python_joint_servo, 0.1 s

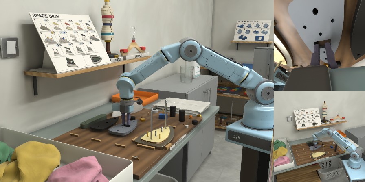R joints 42 56 -7 71 -10 64 -83, 512 -453 62, 0 1 -100, 27 -96 -1, 15. Torso joints 526. Base. Camera 1424 517 513, -69 -69 -22, -70 71 0
arm.servo_j([0.727, 0.974, -0.118, 1.234, -0.172, 1.108, -1.441])
arm.gripper.move(0.015)
torso.move(0.526)
base.move(0.000, 0.000, 0.000)

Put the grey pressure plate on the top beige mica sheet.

arm.servo_j([0.730, 0.983, -0.117, 1.232, -0.170, 1.100, -1.440])
